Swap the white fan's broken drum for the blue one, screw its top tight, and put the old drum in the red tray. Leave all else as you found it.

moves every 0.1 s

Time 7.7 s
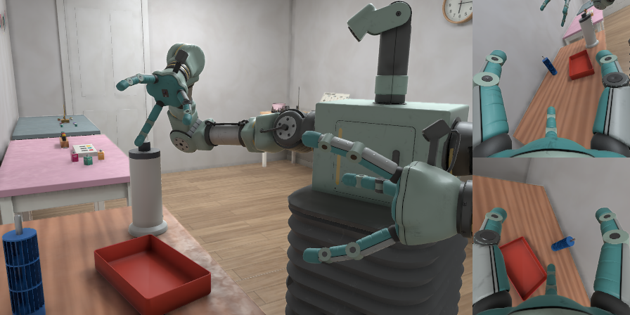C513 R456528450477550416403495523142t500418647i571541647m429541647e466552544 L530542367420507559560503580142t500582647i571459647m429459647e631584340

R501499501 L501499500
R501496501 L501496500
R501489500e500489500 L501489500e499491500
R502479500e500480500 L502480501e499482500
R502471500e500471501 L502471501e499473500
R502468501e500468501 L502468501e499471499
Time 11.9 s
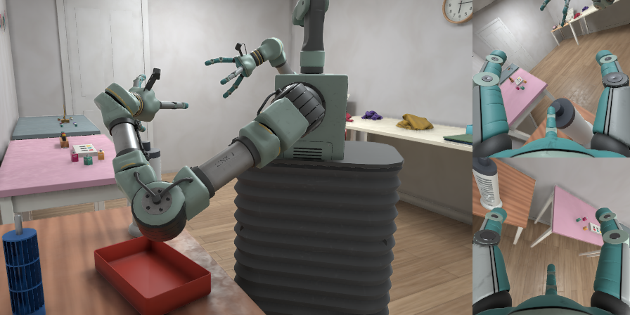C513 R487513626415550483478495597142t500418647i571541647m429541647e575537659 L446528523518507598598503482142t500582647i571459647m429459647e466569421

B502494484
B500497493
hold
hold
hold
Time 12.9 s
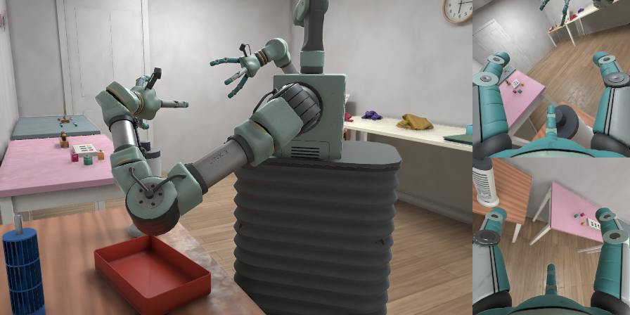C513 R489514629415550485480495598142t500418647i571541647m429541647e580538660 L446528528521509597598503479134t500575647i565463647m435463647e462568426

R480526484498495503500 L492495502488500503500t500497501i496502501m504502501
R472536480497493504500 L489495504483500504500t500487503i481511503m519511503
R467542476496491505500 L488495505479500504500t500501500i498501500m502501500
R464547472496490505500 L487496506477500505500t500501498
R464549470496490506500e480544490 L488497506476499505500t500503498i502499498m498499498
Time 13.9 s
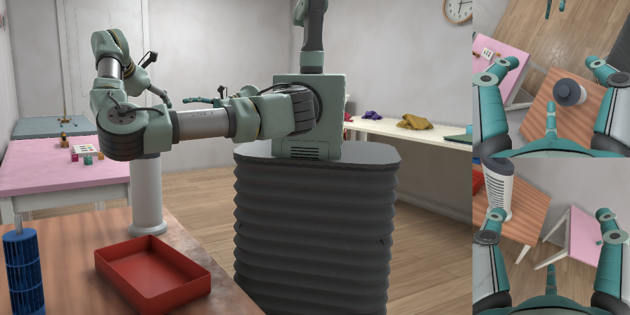C513 R464551606416535458455500590142t500418647i571541647m429541647e567571651 L436528532516564575597502477116t500567647i557467647m443467647e447531435

R490551457496490505500e495549468 L494505504476500505500
R496550454496490505500 L495507504476500505500
R500548452496490505500 L495508504476500505500
R501546450496489506500 L496510503477500505500
R498543448496489506500 L497511503477500505500
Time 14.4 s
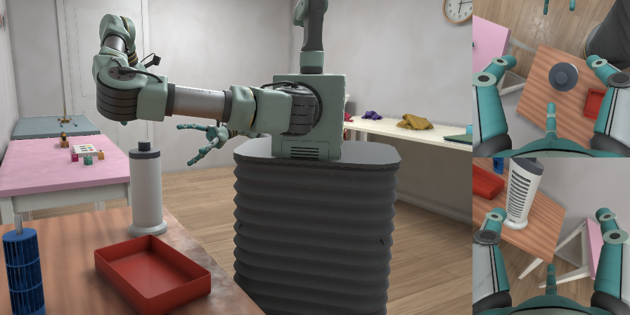C513 R461571588421526445444501583142t500418647i571541647m429541647e568590637 L433532534511585551597501476119t500568647i559466647m441466647e445514446

R489537447496489506500 L498512503477500505500
R480531446496489505500e474529465 L498513503476500505500
R474522452497490505500e465524469 L499514503476500505500
R473515458497492504500 L499515502477500505500
R478508471499495503500 L501514502480500505500
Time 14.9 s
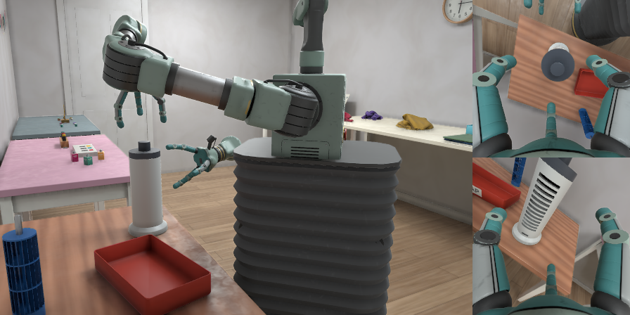C513 R453586565429515431430500572142t500418647i571541647m429541647e558602623 L432539534504599515597500476119t500568647i559466647m441466647e445501460

R485503480499497502500 L501512501484500504500
R493500490 L502511500490500503500
L502512499
L501509499
R500499499
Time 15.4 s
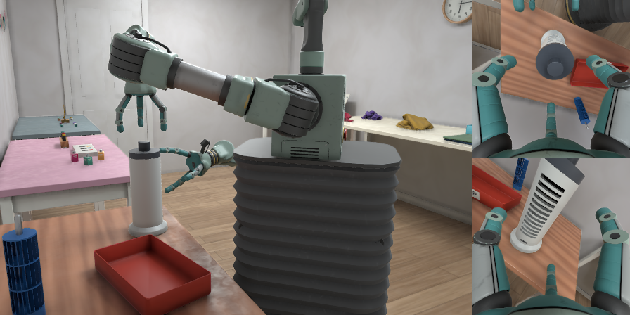C513 R449587560431513429428500570142t500418647i571541647m429541647e553604620 L432545534500600500597500476119t500568647i559466647m441466647e446499466

hold
hold
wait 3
R501498499 L502498498
R502497499 L502497498
hold
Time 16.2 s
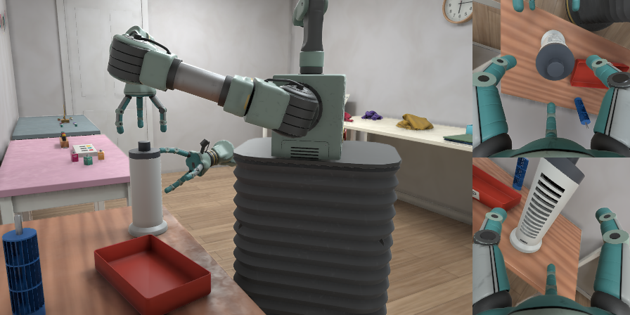C513 R449587560431514429428500570142t500418647i571541647m429541647e553604620 L432545534500600500597500476119t500568647i559466647m441466647e446499466

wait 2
L501499499
hold
R500499497
R498500493
R493503485
R486506476
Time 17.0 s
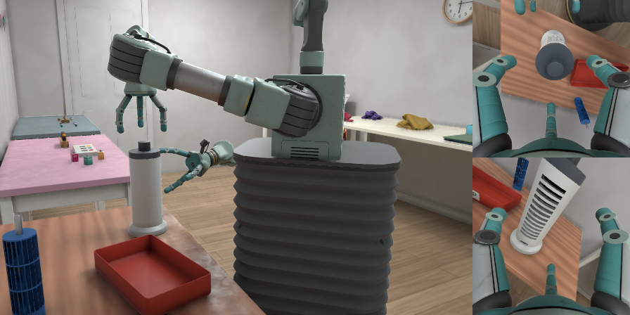C513 R448587558431514429428500570142t500418647i571541647m429541647e552604619 L432545534500600500597500476119t500568647i559466647m441466647e446499466

R481508471
R477509469
R476509471
R475510472
R476510473e475504474
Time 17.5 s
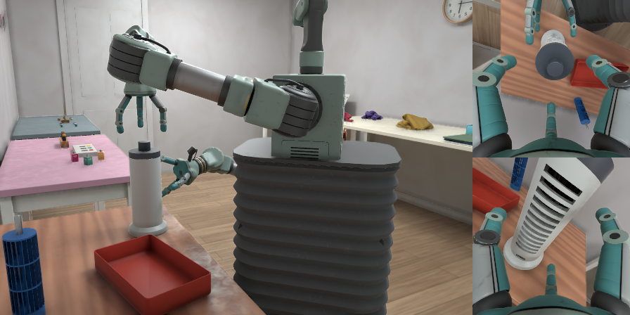C513 R440591547431514429428500570142t500418647i571541647m429541647e542607609 L432545534500600500597500476119t500568647i559466647m441466647e446499466

R476510474e476504473
R479508477
R484506482
R491503488
R496500494
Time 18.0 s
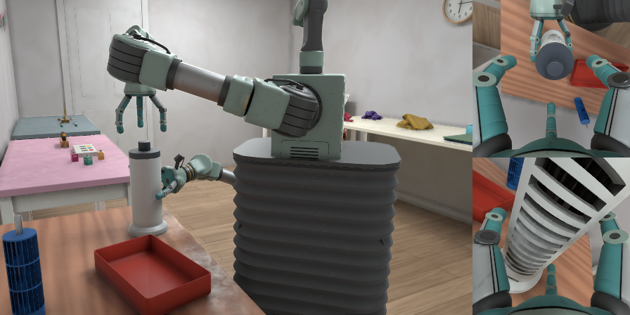C513 R430595537431514429428500570142t500418647i571541647m429541647e534609600 L432545534500600500597500476119t500568647i559466647m441466647e446499466

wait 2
R501499500
hold
R501499500500500499500t500505500i496498500m504498500 L501501499t500498500i499501500m501501500
L502504498500501500500t500488500i487508501m513508501
Ri496498500m504498500 L504510497500503500500t500496500i497502500m503502500
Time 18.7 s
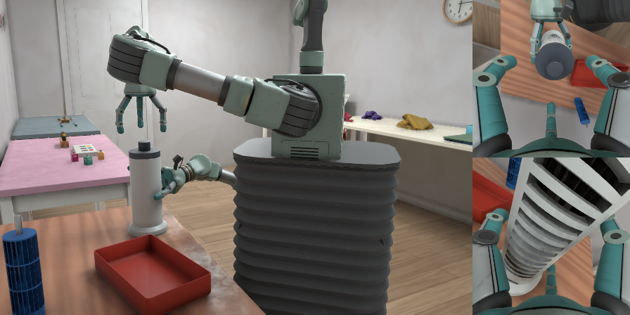C513 R430596536431514429428500570140t500422647i568539647m432539647e534609600 L432546534500600500597500476114t500565647i556468647m444468647e446499466

Rt500503500i497498500m503498500 L505518496500506500500t500491500i488507501m512507501
Rt500503500i496498500m504498500 L505525496500508500500t500479499i473515497m527515497
Rt500503500 L504529497500509500500t500502499i503498499m497498499e494523496
Rt500503500i497498500m503498500 L503530498500509500500e494524498
Rt500503500i497498500m503498500 L503528499500508500500t500514500
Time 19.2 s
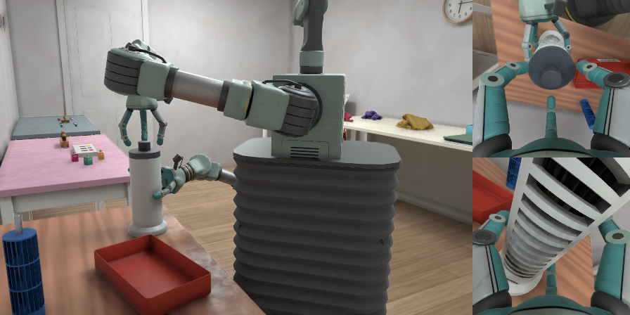C513 R429596536431514429428500570129t500427647i563536647m437536647e534608600 L433556533500600500594500466093t500557647i546473647m454473647e444506464

R500499501t500503500i497498500m503498500 L501523499500507500500
R500499502t500498500i497498500m503498500 L502517499500505500500
Ri497498500m503498500 L501510500500504500500
Ri497498499m503498499
Ri497498499m503498499
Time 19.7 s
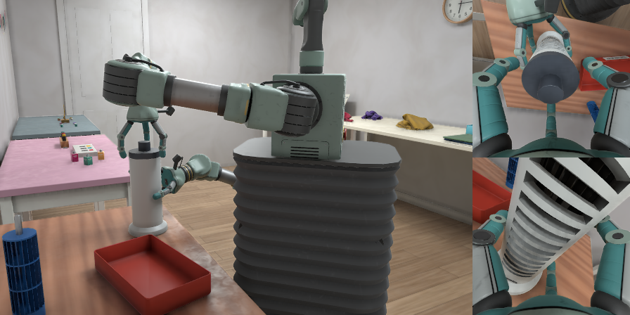C513 R429596537431514429428500570124t500425647i558534647m442534647e534608600 L433563532500600500591500459109t500563647i554469646m446469646e443511463

Ri497498500m503498500
Ri495497500m505497500
Ri495497500m505497500
Lt500496499i497502500m503502500
Ri495497500m505497500 L501499500500499500500t500493499i495503500m505503500
Ri495497500m505497500 Lt500494500
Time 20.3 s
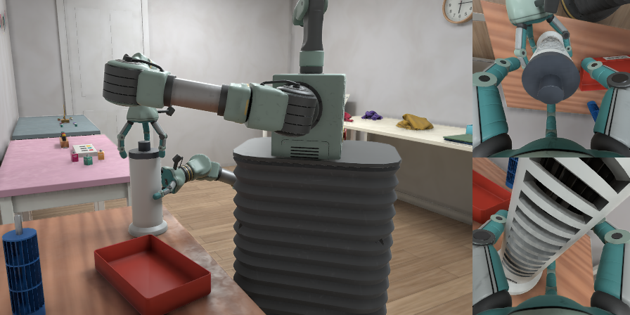C513 R429596537431514429428500570113t500424647i551529646m448530646e534608600 L433564533500600500591500458104t500559646i552470646m448470646e443511463

Ri495497500 Lt500497500i495503500m505503500
Ri495497500m505497500 L501498500500499500500i495503500m505503500
Ri499500500 Li495503500m505503500
R501498500m505497500 Lt500499500i495503500m505503500
Lt500497500i495503500m505503500
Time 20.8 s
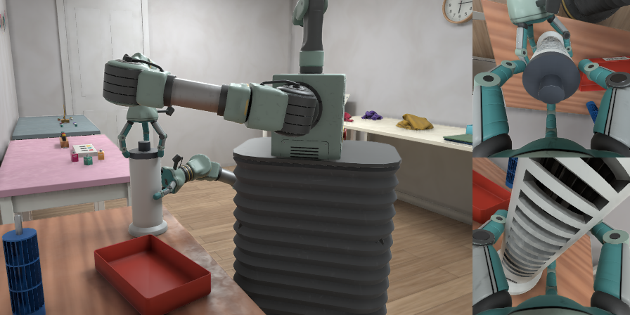C513 R429596537431514429428500570109t500423646i547528646m451529646e534608600 L433563533500600500591500460091t500556646i545474646m454474646e443511463

L501499499t500496500i499500500m501500500
Rm505497500 L501499499500499501500t500496500
Rm501499500 Lt500496500
Rt500521501i485491499m515491499 Li495503500m505503500
Rt500537500i468481492m532480493 Lt500483498i476513496m523514496
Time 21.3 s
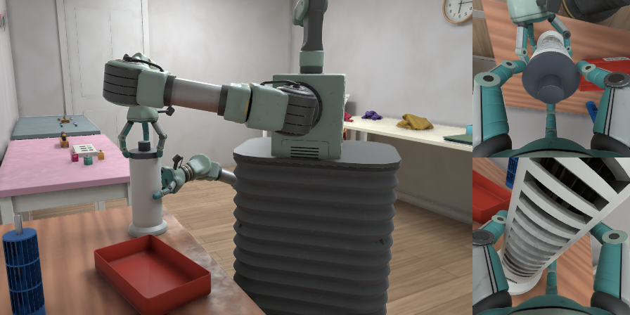C513 R429596537431514429428500570106t500425646i546527646m453529646e534608600 L433563533500600500592500460088t500552646i546474646m455473646e443511463

Rt500549496i454473482m546472482 Lt500469493i460523487m539523487
Ri459472482m542471482 L501499500500499500500t500463490i453527480m545527481
Rt500546496i466471484m535470484 L501499499500490500500m544526481
Rt500545496i470470485m529469486 L501499499500479500500
Ri471469485m528468486 L501498498500462500500i452525480
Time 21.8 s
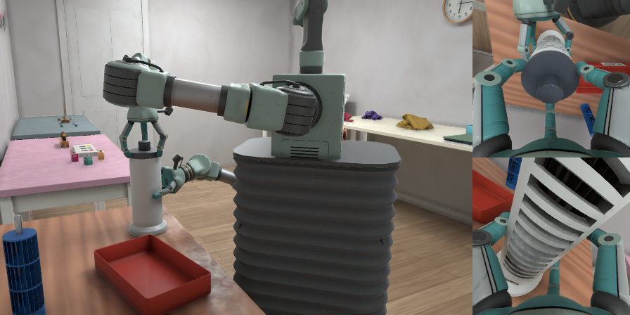C513 R429596537431514429428500570090t500430645i534528645m466529645e534608600 L433563533500600500595500469083t500549646i546477646m459474646e443511463

L502498499500447499500i452522481m541527482e498513502
L501498499501437500500
Ri472468485m527467486 L501499499500432500500
L501499498500432500500i451523480e498517503
Ri473468486m526467487 L501499498500432500500
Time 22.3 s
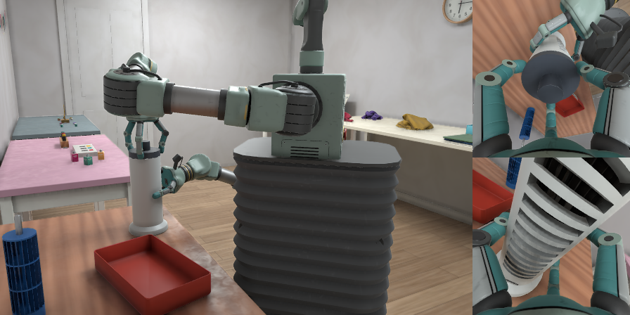C513 R429596537431514429428500570090t500430645i534528645m466529645e533608601 L433563533500600500586500551083t500550646i545476646m458475646e442516464

L500499498500432500500
Ri474468486m525466487 L500499499500432500500
L500499499500432500500
Ri475468486m523466487 L501499499500432500500e499510504
Re499500499 L501499498500432500500e500506502
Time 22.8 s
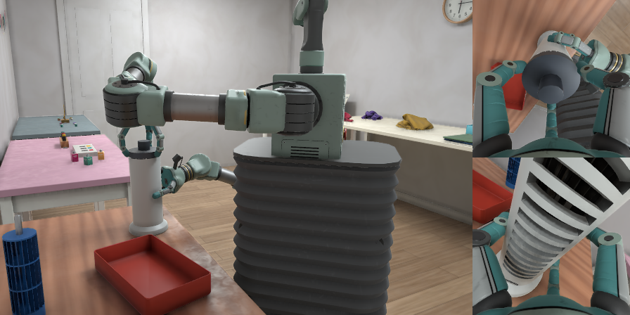C513 R429596537431515429428500570090t500429645i535527646m466529645e533608600 L433563533500600501494499600083t500550646i544475646m457476646e441522465

Ri475467487m522465488 L501499498499432500500e500501502
L501500498499432501500e500501502
L501499498499432500500e500500502
Ri476468487m520465488 L500499498500432500500i454524481m545524481e500499500
L500499498500432500500
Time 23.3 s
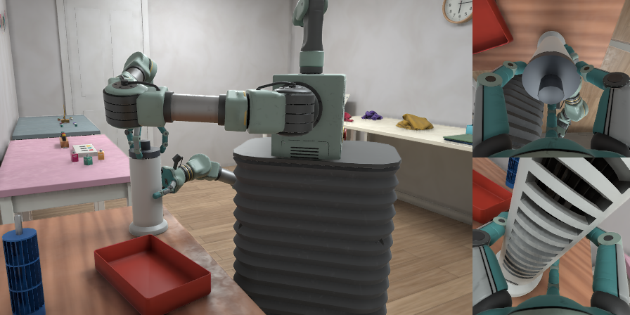C513 R429596537431514429428500570090t500428644i535526646m466528646e533608600 L433563533500600501413500549083t500550646i543474646m456476646e441523465

Rt500546498i477467487m519464488 L501499498499433500500e500499502
L501500498499433500500e500501501
L501499498499433500500e500497502
Ri479467488m518464488 L501499498499432501500e500498502
L501499498499432500500m546523481e500498502
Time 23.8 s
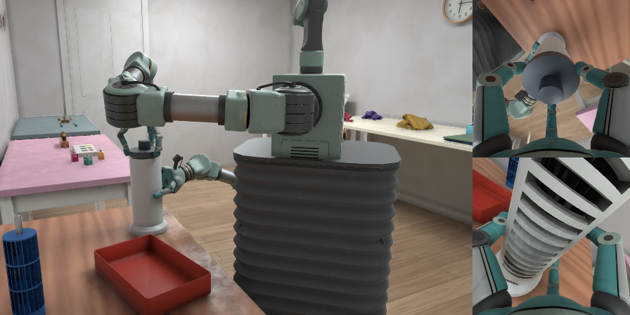C513 R429596537431514429428500570090t500428644i535526646m466528646e533608600 L433563533500600501411500454083t500549646i543474646m456476646e441523465

Rm517463488 L501499498499432500500e500499502
L501499498500432500500e500501500
Ri480466488m517464489 L501499498499432500500e500499502
L501499498499432500500e500498502
L501499499499433500500
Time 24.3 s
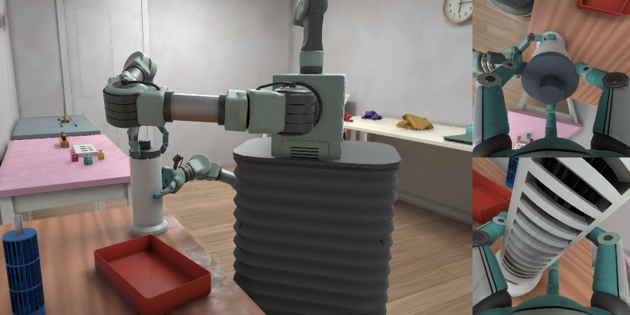C513 R429596537431514429428500570090t500428644i535526646m465527646e534608600 L433563533500600500491500400083t500548646i544474646m457474646e442523466

L501499499500442500500
L501499499500453500500
L500499499500470500500
hold
hold
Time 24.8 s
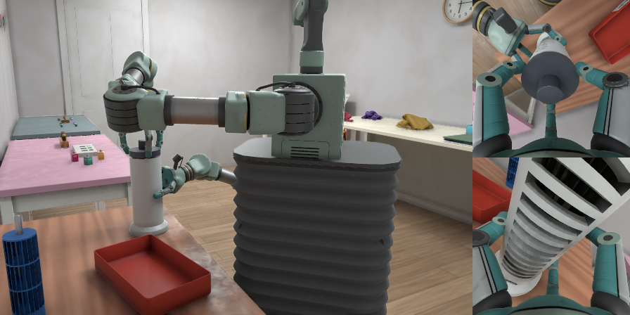C513 R429596537431514429428500570090t500427644i535526646m465527646e534608600 L433563533500600501543500410083t500549646i544474646m457474646e441525466

hold
Lt500471493i460522486m540521486
Lt500487498i482510497m518509497
L500500499499502501500t500501500i500500501m500500501
Lt500502500i501499500m498499500
L501500499500504500500t500503500i501499500m497499500
L501500499500506500500t500503500i502499500m497499500
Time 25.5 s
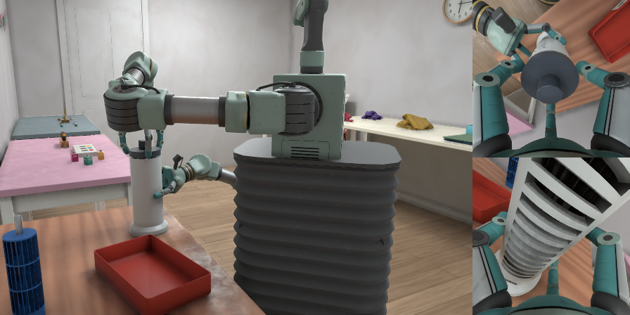C513 R429596537431514429428500570090t500427644i535526646m465527646e534608600 L433563533500600500542500409089t500551646i547472646m455473647e441525466

L501500499500515500500t500510500i507496500m492496500
L501499499500527500500i508496500m494497500
L501498500500543500500t500506500i505498500
L501498500500557500500i501500500
L501498500500565501500i498501500m499500500
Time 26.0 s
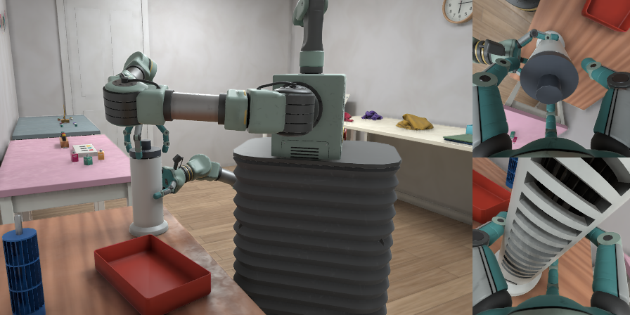C513 R429596537431514429428500570090t500427644i535525646m465526646e534608600 L433563533500600500488500401105t500560646i554469647m449470647e442522465

L501499500500569501500
L501499500500569500500
L501499500500570500500
Rt500549498i481466487 L501498500500569500500
L501498499500569500500
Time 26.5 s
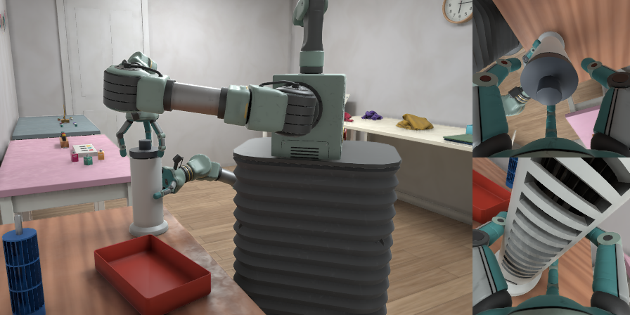C513 R429596537431514429428500570090t500427644i535525646m465526646e534608600 L433563533500600500409500458104t500560646i552470647m448470647e442514464

L501499499500569500500e502488499
L501499499500570500500
L501499500500570500500
L501498500500570501500
L501498500500569501500
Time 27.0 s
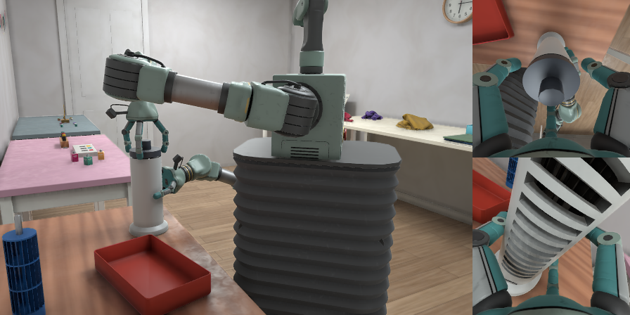C513 R429596537431514429428500570090t500427644i535525646m465526646e534608600 L433563533500600500417500556104t500560646i552470647m448470647e443508463

L501499500500569501500
L501499500500569500500e502492500
L501499500500570500500
L501499500500570500500
L501499500500570500500
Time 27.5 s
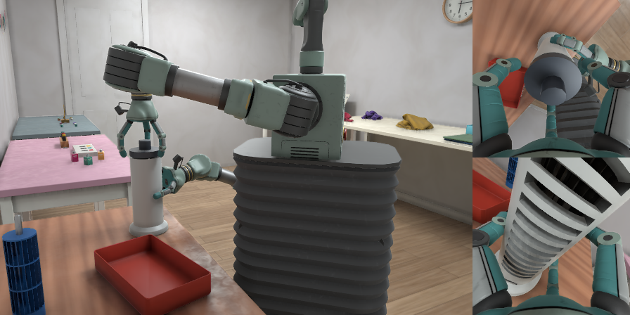C513 R429596537431514429428500570090t500427644i535525646m465526646e534608600 L433563533500600500505500600104t500560646i552470647m448470647e444504463

L501498500500569500500
L501498499500569500500
L501498499500569500500
L501499499500568500500
L502499500500558500500
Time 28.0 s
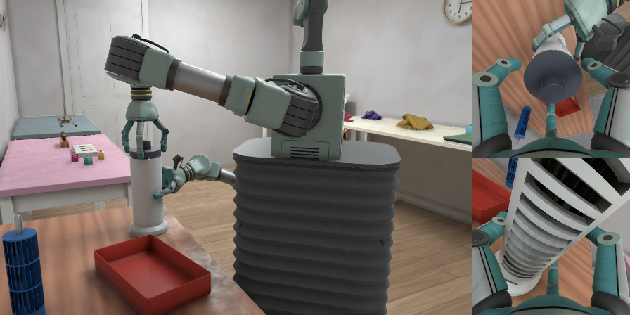C513 R429596537431514429428500570090t500427644i535525646m465526646e534608600 L433563533500600500587500548104t500560646i552470647m448470647e446499463

L501499500500545500500
L501499500500527501500
L501499500
L501499500500504500500
hold
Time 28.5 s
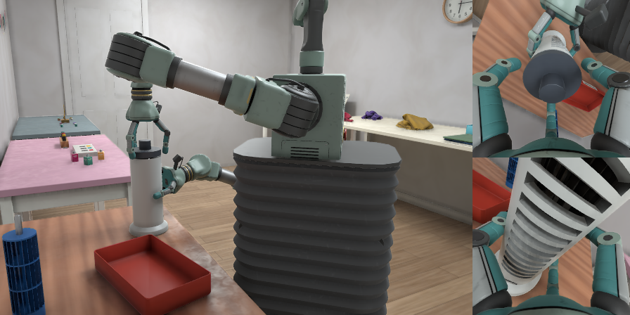C513 R429596537431514429428500570090t500427644i535525646m465526646e534608600 L433563533500600500598500518104t500560646i552470647m448470647e446498463

hold
hold
L502499500t500496500i496502500m503502500
L502499500500499500500t500495500i496503500m504503500
Li496503500
L502498500500498500500t500497500i496503500m504503500
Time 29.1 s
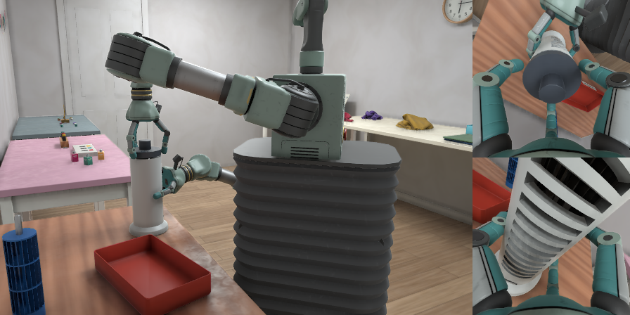C513 R429596537431514429428500570090t500427644i535525646m465526646e534608600 L433563533500600500598500519095t500556646i548472647m452472647e446498464

L502498501500498500500i496502500m504502500
L502498501500495500500t500498500i496502500m504502500
L502499501500487500500t500498500i496502500m504502500
L502499500500475500500t500497500i496503500m504502500e498506501
L502499499500458500500t500496500i500499500m500501500
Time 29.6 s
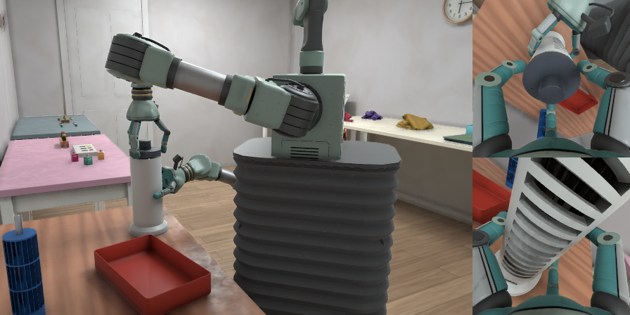C513 R429596537431514429428500570090t500427644i535525646m465526646e534608600 L433563533500600500593500537088t500553646i545474647m456474647e446498464

L501498499500443501500t500499500
L501498500500434501500t500487499i482510497m517511497
L501498500500431500500t500473495i464520490m534520490
Rt500550497i480466486 L501499500500430500500t500462490i454527480m545526480
L501499500500430500500m544525481e496514502
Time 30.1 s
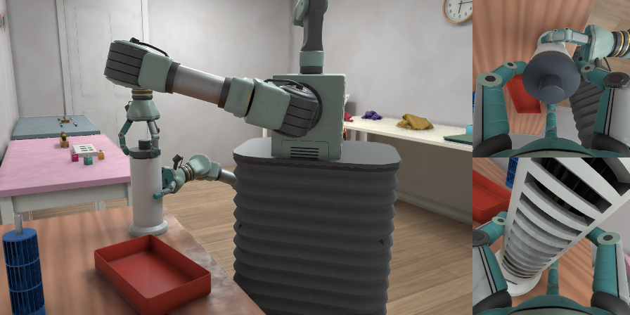C513 R429596537431514429428500570090t500427644i535525646m465526646e534608600 L434562533500600500533500595084t500551646i543475646m458475646e445501463

L501498500500430500500
L501499500500430500500
L501498499500430500500
L501499499500430500500
L501499499500430501500
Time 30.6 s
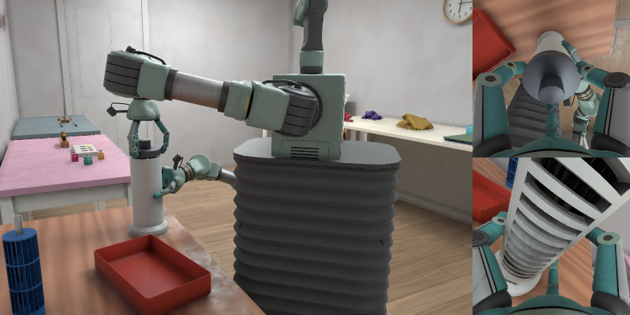C513 R429596537431514429428500570090t500427644i535525646m465526646e534608600 L434562533500600500428500570083t500550646i543475646m458475646e444506464

L501499499500430500500
L501499499500430500500
L500499499500430500500
L500499499500430500500
L501499499500430500500e497517504
